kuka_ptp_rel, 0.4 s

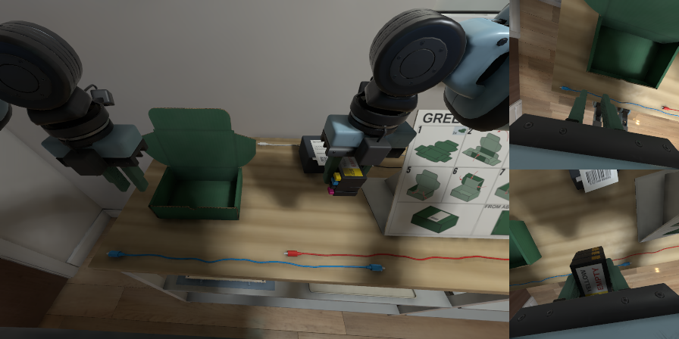R joints 144 40 -96 114 107 -91 73, 454 -156 185, 0 0 -100, 0 -100 0, 42. L joints 144 57 -96 123 106 -93 68, 426 246 176, 1 -1 -100, 3 -100 1, 26. Torso joints 315. Base. Camera 222 3 454, 67 3 -74, 4 -100 0

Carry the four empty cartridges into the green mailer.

R: PTP_REL {A1 0.00, A2 0.07, A3 0.00, A4 0.03, A5 -0.01, A6 0.01, A7 -0.03}
R: GRIP(30.1)
L: PTP_REL {A1 0.01, A2 -0.06, A3 0.01, A4 0.00, A5 0.01, A6 -0.01, A7 0.06}
SET_base({forward 2.5, left 28.9, turn_left 0.00})
